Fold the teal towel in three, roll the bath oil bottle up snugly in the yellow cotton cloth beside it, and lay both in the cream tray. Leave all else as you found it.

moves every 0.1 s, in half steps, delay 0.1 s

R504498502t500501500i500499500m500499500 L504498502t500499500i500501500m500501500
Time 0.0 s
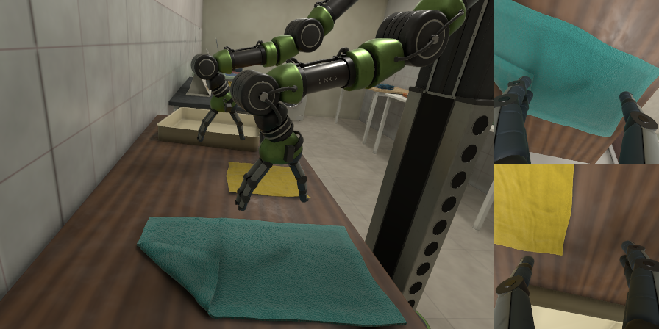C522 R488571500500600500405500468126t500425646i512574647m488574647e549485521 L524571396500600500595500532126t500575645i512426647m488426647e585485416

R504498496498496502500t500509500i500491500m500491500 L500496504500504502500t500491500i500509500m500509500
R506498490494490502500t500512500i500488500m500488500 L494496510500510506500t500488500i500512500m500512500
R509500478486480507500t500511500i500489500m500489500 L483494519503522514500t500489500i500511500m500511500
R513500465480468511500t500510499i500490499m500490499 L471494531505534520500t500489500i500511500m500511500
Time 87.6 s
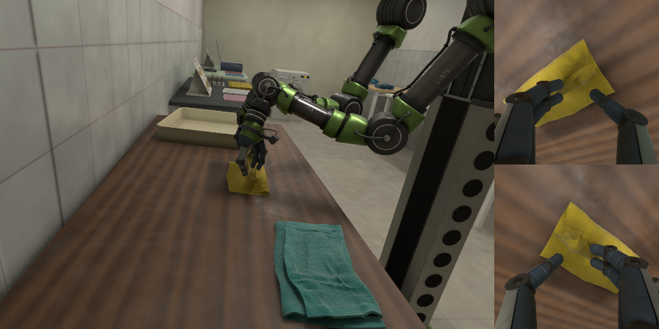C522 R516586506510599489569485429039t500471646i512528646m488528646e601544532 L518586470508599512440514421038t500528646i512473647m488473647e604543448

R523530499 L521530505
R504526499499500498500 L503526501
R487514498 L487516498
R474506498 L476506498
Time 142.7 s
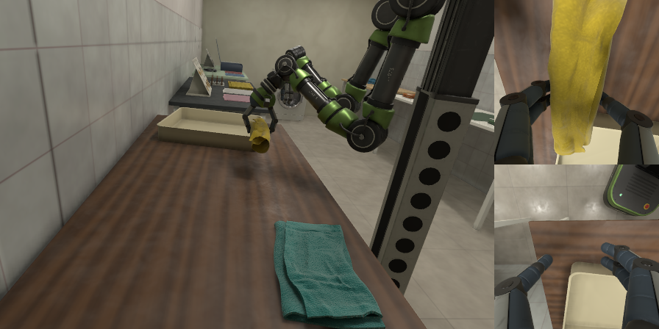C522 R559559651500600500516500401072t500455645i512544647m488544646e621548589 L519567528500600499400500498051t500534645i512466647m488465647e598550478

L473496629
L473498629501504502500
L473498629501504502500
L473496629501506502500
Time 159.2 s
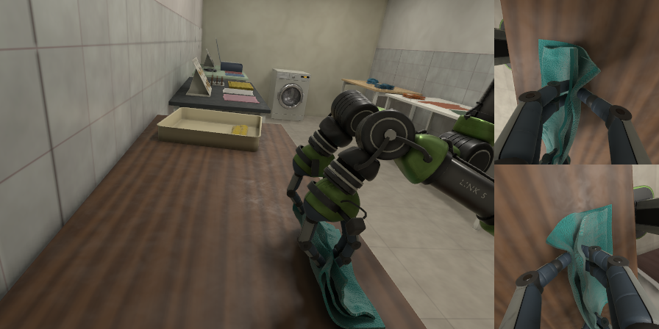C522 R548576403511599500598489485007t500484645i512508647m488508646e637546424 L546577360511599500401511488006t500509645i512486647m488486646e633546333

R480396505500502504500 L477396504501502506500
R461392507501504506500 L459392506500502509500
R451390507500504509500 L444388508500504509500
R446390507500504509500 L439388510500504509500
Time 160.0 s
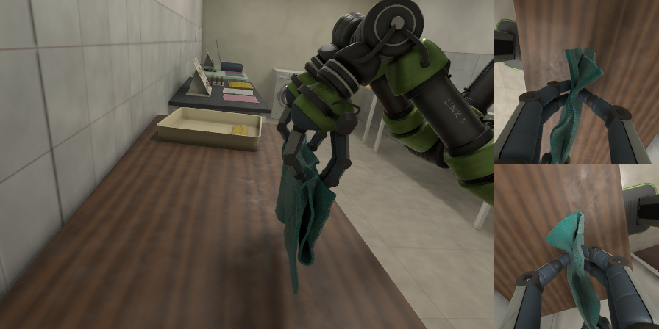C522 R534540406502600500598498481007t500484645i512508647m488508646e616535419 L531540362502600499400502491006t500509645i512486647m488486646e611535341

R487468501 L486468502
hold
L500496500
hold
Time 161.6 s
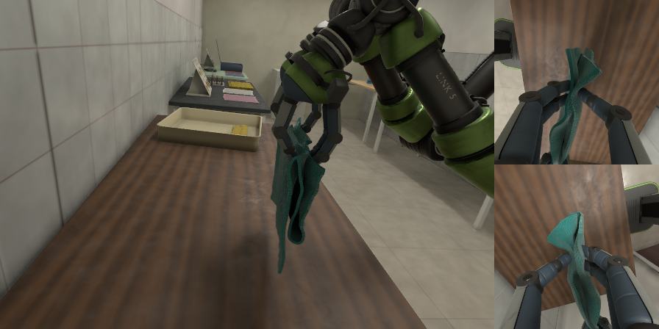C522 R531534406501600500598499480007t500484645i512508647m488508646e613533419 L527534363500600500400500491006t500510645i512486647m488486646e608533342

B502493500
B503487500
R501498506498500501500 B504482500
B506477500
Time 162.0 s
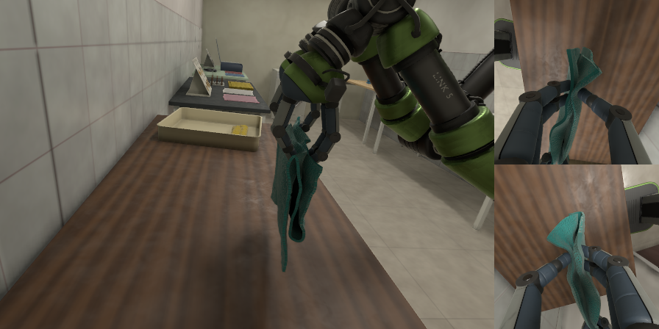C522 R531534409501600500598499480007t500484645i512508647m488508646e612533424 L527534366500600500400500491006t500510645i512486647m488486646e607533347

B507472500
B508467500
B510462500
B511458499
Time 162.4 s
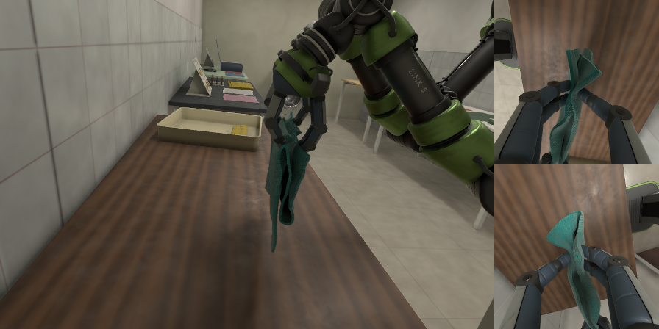C522 R527534425500600500598500480007t500484645i512508647m488508646e609533438 L524534381500600500400500492006t500510645i512486647m488486646e604533361

B512454499
R502500504 B512450500
B514446500
B515443500
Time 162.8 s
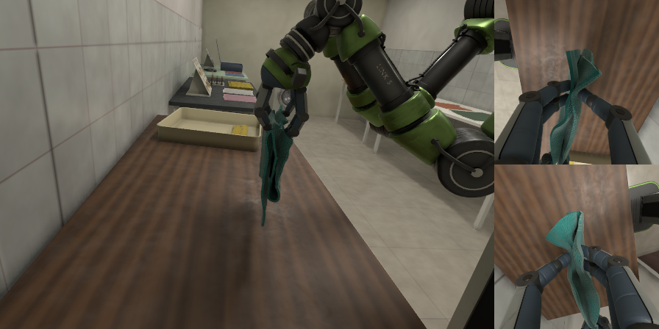C522 R523534447500600500598499480007t500484645i512508647m488508646e605533460 L519534403500600500400500492006t500510645i512486647m488486646e600533382

B515440499
B515437500
B517435500
B518433500
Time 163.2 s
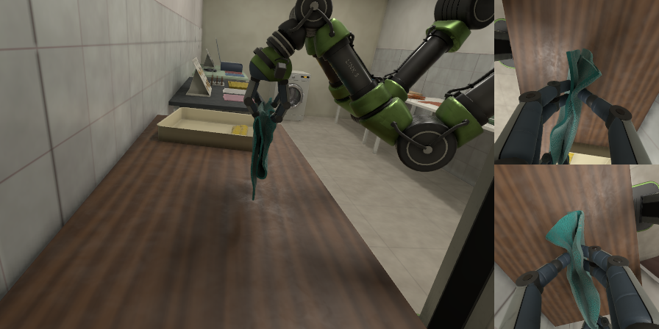C522 R518534474500600499598499480007t500484645i512508647m488508646e600533487 L514534431500600500400500492006t500510645i512486647m488486646e595533410

B518431499
B517429499
B518428499
B518428500
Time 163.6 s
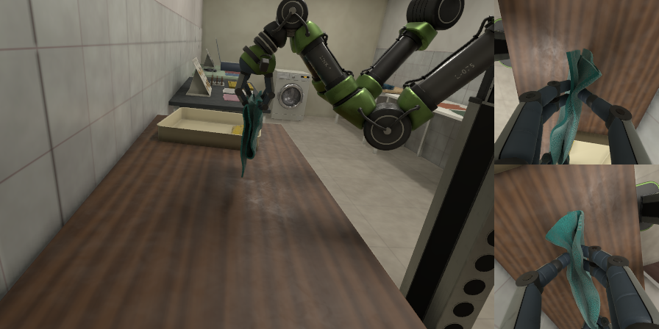C522 R512534506501600499598499480007t500484645i512508647m488508646e594533519 L508534463500600500400500492006t500510645i512486647m488486646e589533441

B518428500
B518428500
B518428499
B518429499
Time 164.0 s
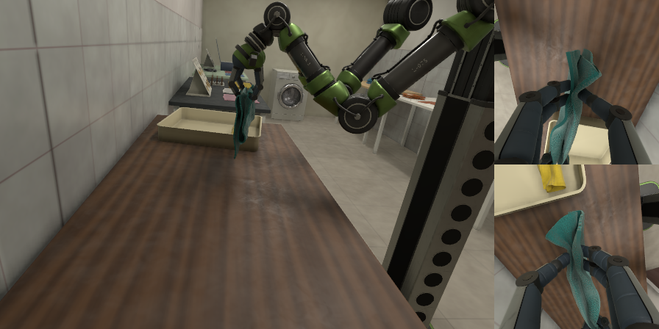C522 R506534538500600499598499480007t500484645i512508647m488508646e588533551 L502534495500600500400500492006t500510645i512486647m488486646e583533473

B518431500
B518433500
B517435500
B516437499
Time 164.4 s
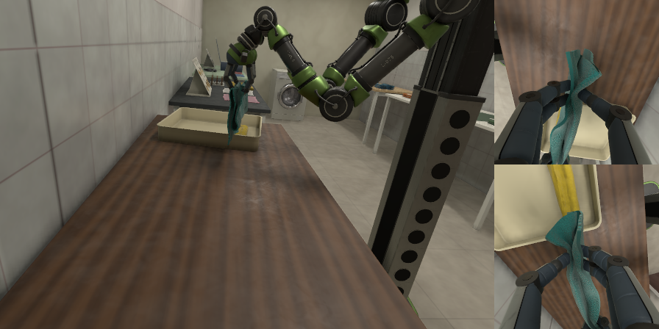C522 R501534565500600499598499480007t500484645i512508647m488508646e582533580 L497534521500600500400500492006t500510645i512486647m488486646e577533503

B515440499
B514443500
B513446500
B513450500
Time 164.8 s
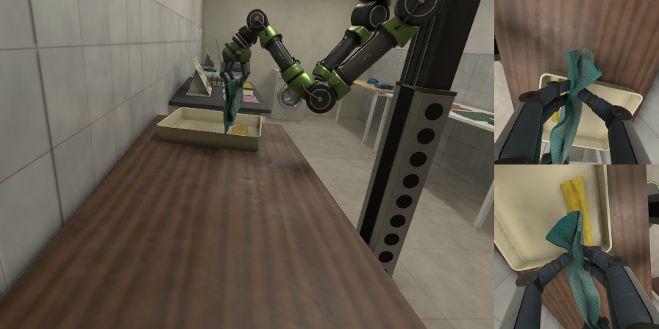C522 R496534591500600499598499480007t500484645i512508647m488508646e577533606 L492534548500600500400500492006t500510645i512486647m488486646e572533528

B512454499
B511458500
B509463500
B508467500
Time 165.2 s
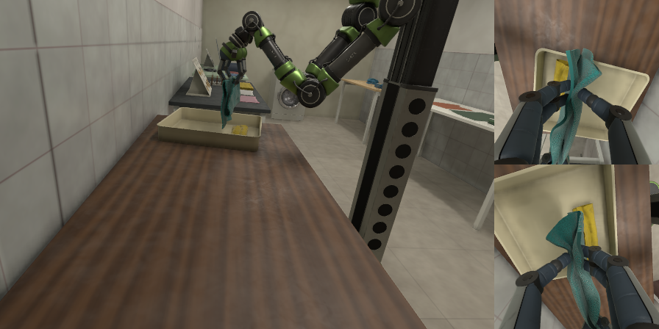C522 R492535611501600499598499479007t500484645i512508647m488508646e574533625 L488534568500600499400500492006t500510645i512486647m488486646e568533547

B507472499
B506477500
R503498496 B504482500
B503487500
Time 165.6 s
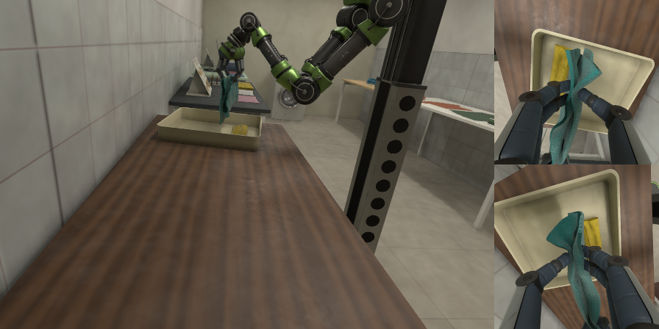C522 R490534623500600499598499479007t500484645i512508647m488508646e572533636 L486534580500600499400500492006t500510645i512486647m488486646e566533558

B502493500
hold
hold
hold
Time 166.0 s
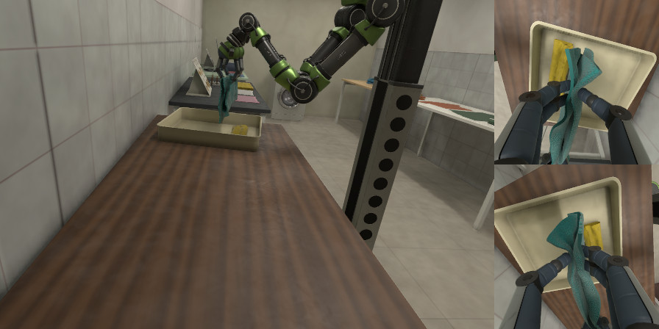C522 R490534625500600499598499479007t500484645i512508647m488508646e572533637 L485534582500600500400500492006t500510645i512486647m488486646e566533560

hold
hold
hold
hold
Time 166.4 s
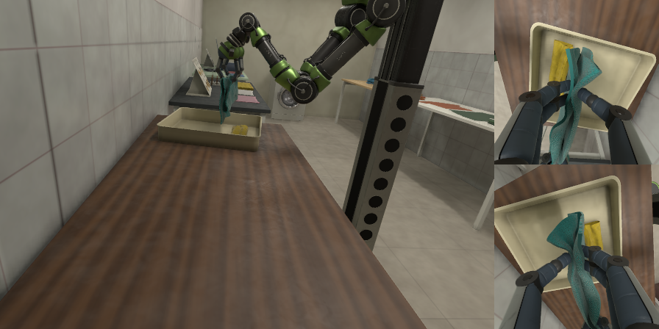C522 R490534625500600499598499479007t500484645i512508647m488508646e572533637 L485534582500600500400500492006t500510645i512486647m488486646e566533560

hold
hold
hold
hold
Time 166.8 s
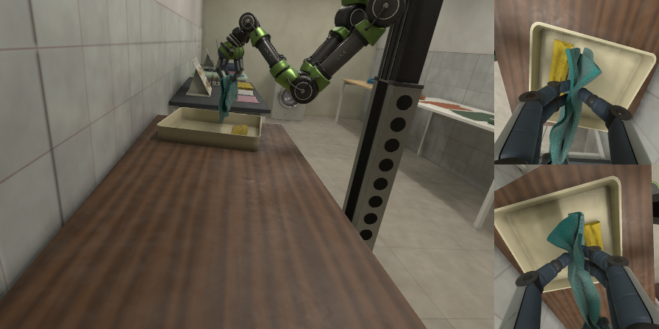C522 R490534625500600499598499479007t500484645i512508647m488508646e572533637 L485534582500600500400500492006t500510645i512486647m488486646e566533560

hold
hold
hold
hold
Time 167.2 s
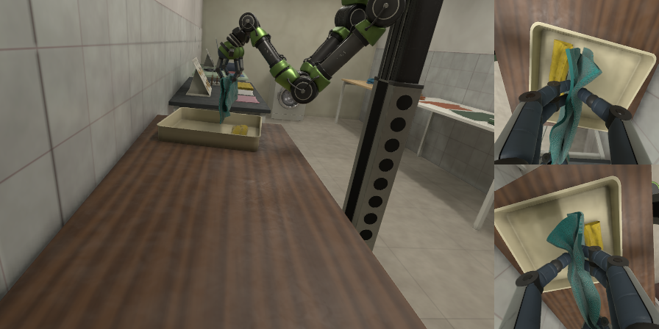C522 R490534625500600499598499479007t500484645i512508647m488508646e572533637 L485534582500600500400500492006t500510645i512486647m488486646e566533560

hold
hold
hold
hold
hold
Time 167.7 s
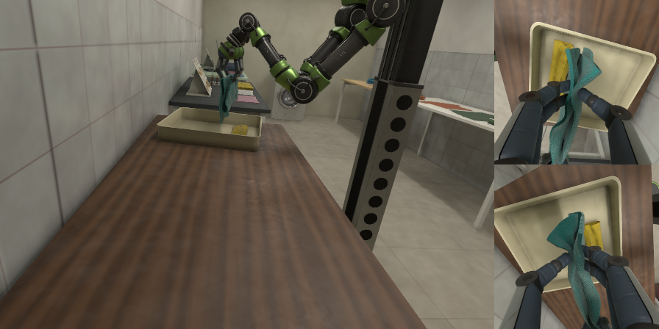C522 R490534625500600499598499479007t500484645i512508647m488508646e572533637 L485534582500600500400500492006t500510645i512486647m488486646e566533560

hold
hold
hold
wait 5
R504512503 L501512502
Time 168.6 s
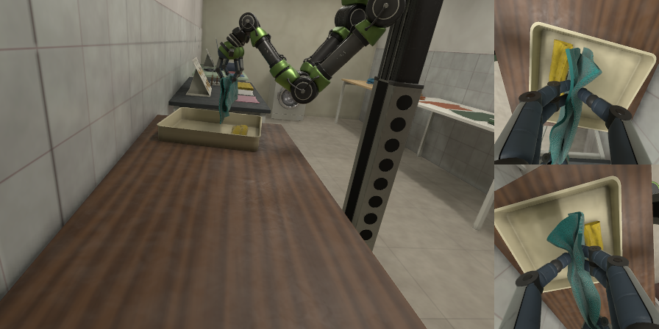C522 R490534625500600499598499479007t500484645i512508647m488508646e572533637 L485534582500600500400500492006t500510645i512486647m488486646e566533560

R501528506 L500528504
R501556511 L501554511
R499576516 L498576514
R496592520 L494592516
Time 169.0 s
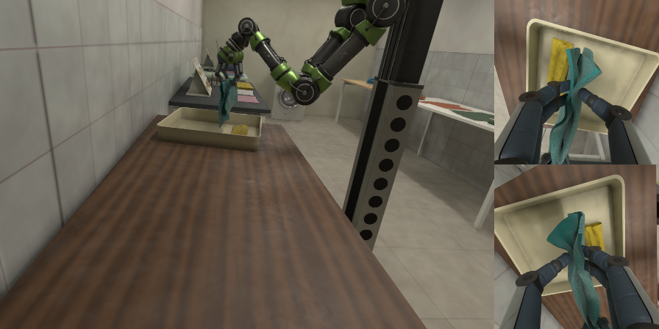C522 R489543626501600499598499479007t500484645i512508647m488508646e575536639 L485543583500600500400500492006t500510645i512486647m488486646e569535559

R489596518501500502500 L488596517
R480592514 L479592512
R471584509 L468584508501502502500
R460574505 L460574503
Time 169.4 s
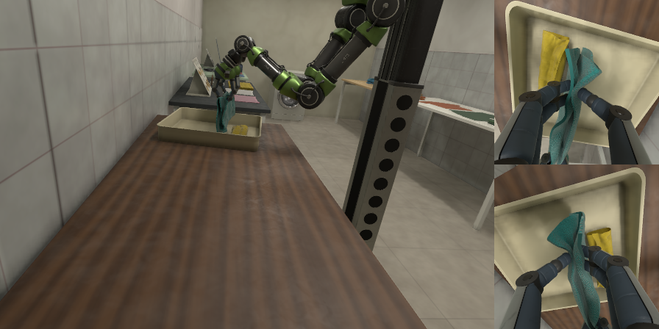C522 R485561629500600500598500480007t500484645i512508647m488508646e580539641 L480561586500600500400500493006t500509645i512486647m488486646e573537558

R453566504 L453564502
R449558504 L448556502
R447552505 L446552503
R444550504 L446552503
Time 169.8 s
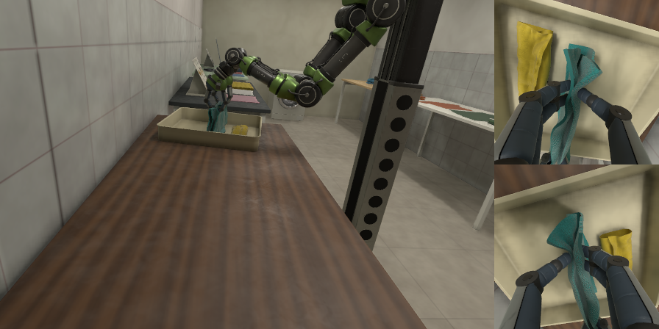C522 R477570630500600500598499480007t500484645i512508647m488508646e576537641 L472570586500600500400500493006t500509645i512486647m488486646e569535559

R444550504 L446552503
R444550504 L446550503
R447550505 L446548503
R451548503 L449546504
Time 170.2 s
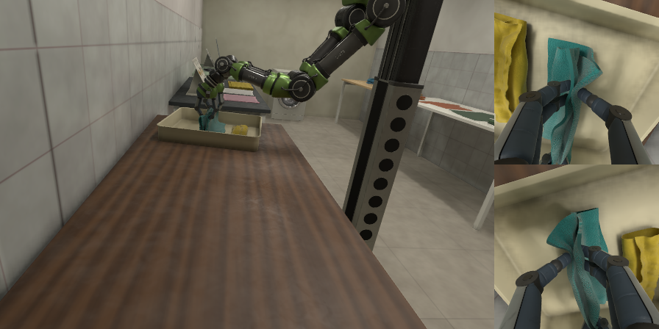C522 R465581631501600500598499480007t500484645i512508647m488508646e569532641 L461581587500600500400500493006t500509645i512486647m488486646e561529560

R455544503 L454544501
R460538503500500504500 L461538501500500504500
R464534503501500506500 L465534501501500506500
R468532502 L468532502501500506500
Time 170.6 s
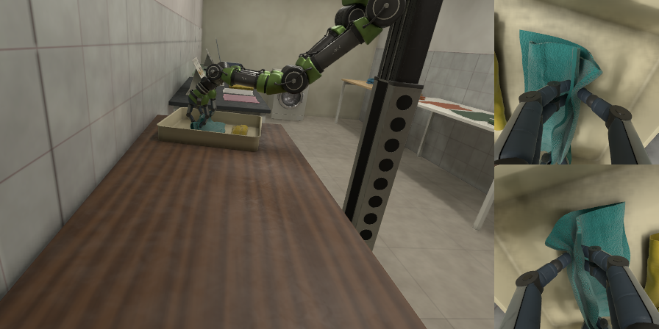C522 R458588631499600500598501480007t500484645i512507647m488508646e562526641 L454587587499600500400499493006t500510645i512487647m488486646e554523561

R472528502501500506500 L470528503
R478522501 L477522502500500504500
R485516500 L485514500
hold
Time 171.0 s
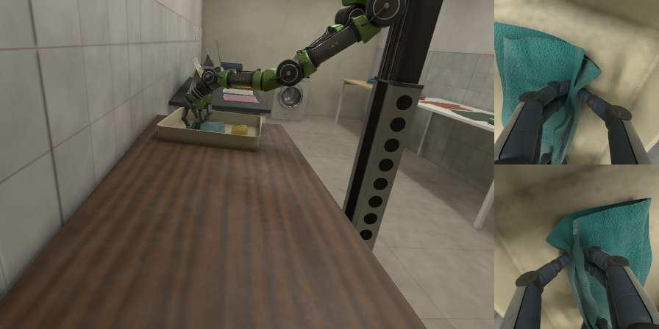C522 R453593631497600500598503480007t500484646i512507646m488508646e558522640 L449592588497600500400497493006t500510645i512487647m488486646e549517563

Rt500510496 L499500498
hold
hold
hold
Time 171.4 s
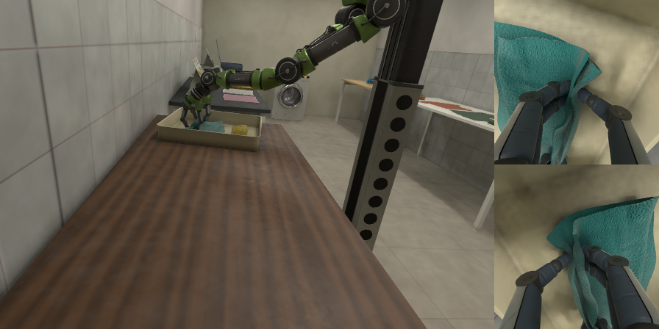C522 R453593631497600500598503480007t500484646i512507646m488508646e557521640 L448592588496600500400496493006t500510645i512487647m488486646e548516563

hold
hold
hold
R503498501 L505498497
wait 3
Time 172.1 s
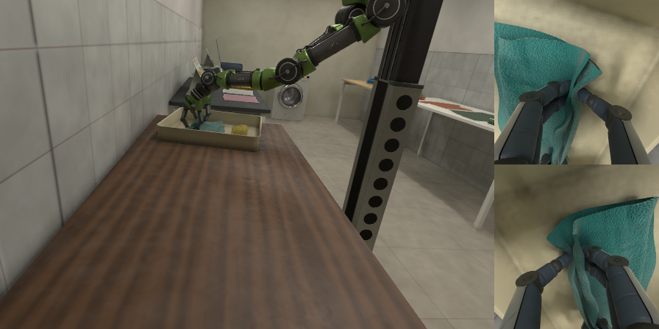C522 R453593631497600500598503480007t500484646i512507646m488508646e557521640 L449592588497600500400497493006t500510645i512487647m488486646e549517563

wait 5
R494498501500500504500t500509496i500494497m500494497 L496496500500500504500t500491496i500507497m500506498
R487496500500500509500t500501498i500504499m500503499 L487494500502500508500t500501498i500499498m500499499
R480496500501500513500t500490500i500516501m500516501 L480494500501500513500t500515500i500489500m500489500
R480496500501500513500t500486501i500522501m500521501 L480494500501500513500t500521500i500484500m500484500
R480496500502500514500t500485501i500521501m500520501 L480494500501500513500t500521501i500485501m500485501
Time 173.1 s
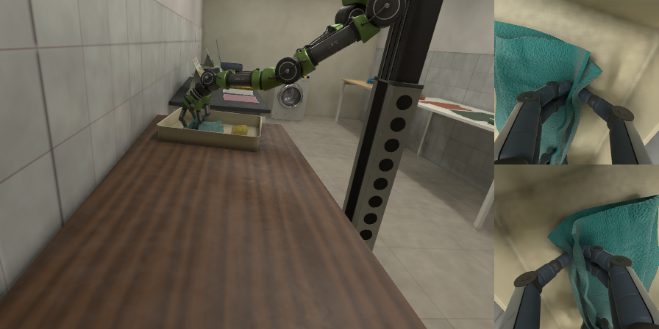C522 R450592631492600500598508480019t500480645i512515646m488516646e556521640 L446592588492600501401492493018t500517645i512482646m488481646e548516563

R480494500500500515500t500492500i500517499m500511500 L480494500501500513500t500511500i500491500m500492500
R480496500500500513500i500512499 L479494499500500515500t500503500m500497500
R480494500501500513500i500508499 L482492500501500513500i500499500
R487488501 L489486501
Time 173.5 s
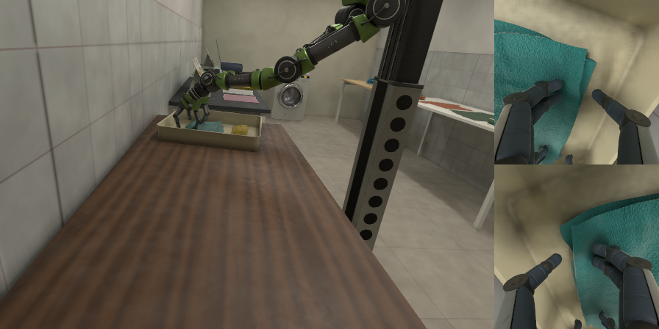C522 R446592632484599501597516480047t500469645i512534646m488530647e556520640 L441592588484599501402484493044t500532646i512470646m488470646e547515563

R496478500i500501500 L496476500
R503460501499500498500i500498500 L504460498500498500500
R507444501498500496500i500495501 L508442498498500496500
R515426500498500492500i500494501 L515426500499500494500
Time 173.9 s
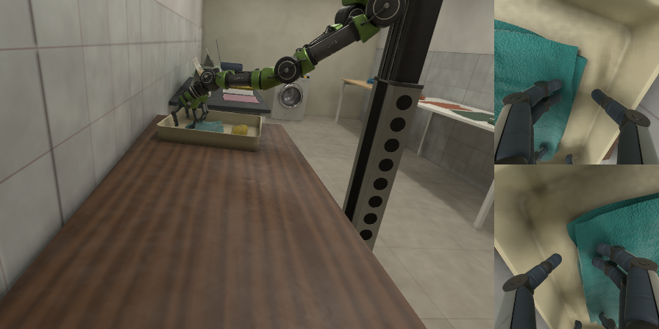C522 R445586632482598501596517480047t500469645i512535646m488530647e557521640 L440586588482598501402483492044t500531646i512470647m488470646e549517563

R523414498499502489500 L523414498499500489500
R537402498499502487500i500497500 L538404496499500487500
R551400501500502487500i500498500 L553402491500498485500
R570410507500504487500 L570410480500494487500
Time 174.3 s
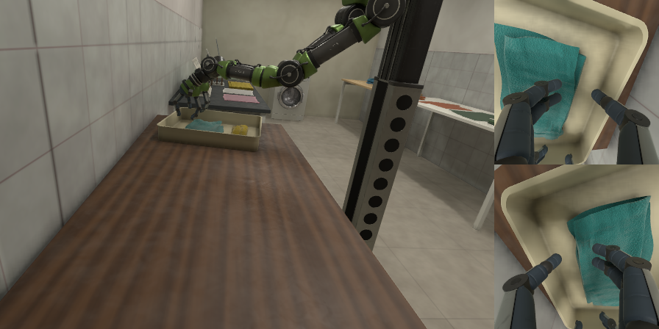C522 R449573632488599501597512479045t500469645i512531647m488530647e559524640 L444572587488599501401488492044t500531646i512470647m488470646e552521562

R585424516499510487500 L585424469500490487500
R599440522499514487500 L599442456499486489500
R606452528498516490500 L605454451499484489500
R607460532498518492500 L608462448500482491500
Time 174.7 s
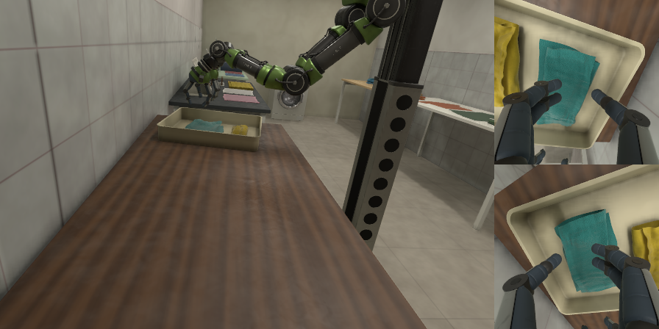C522 R464560634495600500596505473045t500469645i512530647m488530647e567531642 L459559582494600501401495486044t500531646i512470647m488470646e561529558

R600466531498518492500 L600466449500482491500
R581474526500514491500 L580474458498486492500
R557482518501510493500 L557482471499490494500
R531490510 L532490483
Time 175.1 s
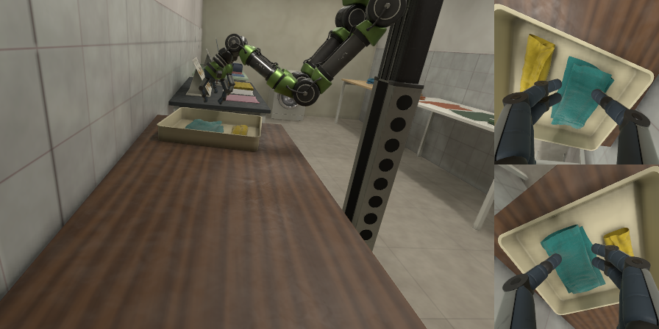C522 R481554639499600500593501464045t500469645i512530647m488530647e575536644 L476553574499600501403499477044t500531646i512470647m488470646e569536555

hold
R505498502
hold
hold
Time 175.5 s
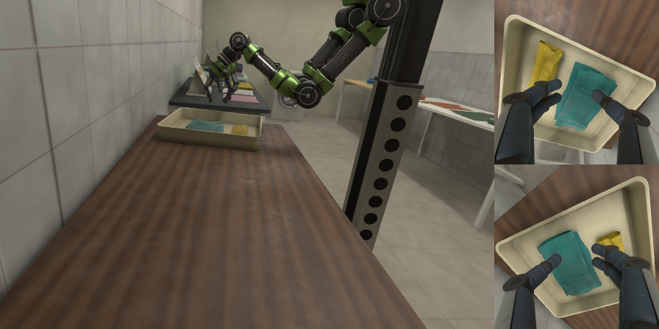C522 R482553640500600500593500463045t500469645i512530647m488530647e575537644 L478553573500600501403500476044t500531646i512470647m488470646e569536555

hold
hold
hold
hold
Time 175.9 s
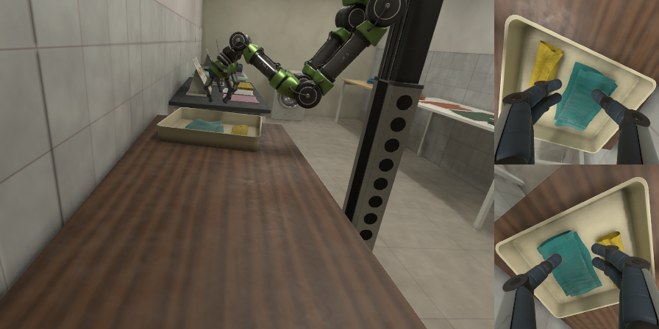C522 R483553640500600500593500463045t500469645i512530647m488530647e575537644 L478553573500600500403500476044t500531646i512470647m488470646e569536555

hold
hold
hold
